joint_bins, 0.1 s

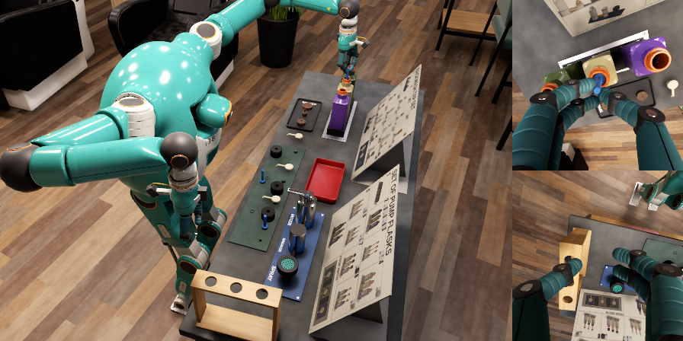R joints 99 121 -78 126 -67 94 102, 269 -434 1092, 0 0 -100, -26 97 0, 36, tips 0 -27 145, 12 26 147, -12 26 147. L joints 83 90 -72 85 -83 85 -98, 479 496 1035, 11 6 -99, -37 -92 -10, 0, tips 0 9 145, 12 -10 147, -12 -5 145. Torso joints 483. Base. Camera 605 -985 1866, -23 69 -69, 95 31 0

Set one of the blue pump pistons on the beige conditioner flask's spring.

128 128 128 128 128 128 128 73 128 128 128 128 128 128 128 128 128 128 128 128 128 128 128 128 0 128 128 128 128 128 128 128 128 128 128 128 128 128
